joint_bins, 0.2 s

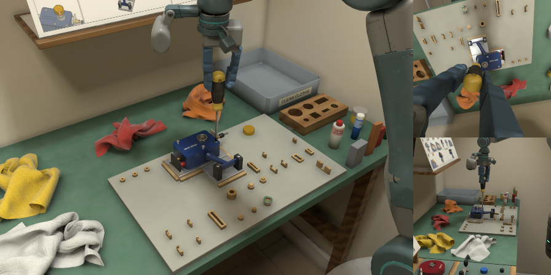R joints 10 23 88 0 67 26, 593 -95 256, 4 -1 -100, 58 81 2, 32. Torso joints 113. Base. Camera 13 436 695, 59 -53 -60, -66 -75 0

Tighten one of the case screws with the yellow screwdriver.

128 126 127 127 131 116 66 128 128 128 128
